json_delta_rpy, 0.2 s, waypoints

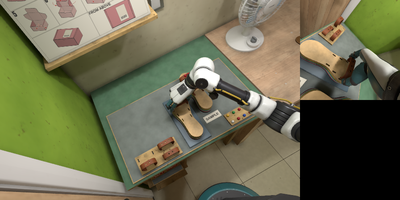R 504 -391 109, 10 -7 -99, 63 78 0, 79, tips 15 2 125, 23 98 127, 6 95 125, -10 43 56, -22 42 51. Base. Camera 348 -29 896, 33 -37 -87, -90 -40 -17

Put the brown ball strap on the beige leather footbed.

{"arm": {"position": {"x": 0.0, "y": -0.9, "z": -1.8}, "grip": 0.68, "thumb": {"thumb_x": -0.5, "thumb_y": 9.7, "thumb_z": 0.4}, "index": {"index_x": 0.0, "index_y": -0.1, "index_z": 0.5}, "middle": {"middle_x": 0.0, "middle_y": -8.3, "middle_z": -0.1}, "ring": {"ring_x": -0.1, "ring_y": 0.3, "ring_z": -0.2}, "little": {"little_x": 0.4, "little_y": 0.0, "little_z": 0.0}}}
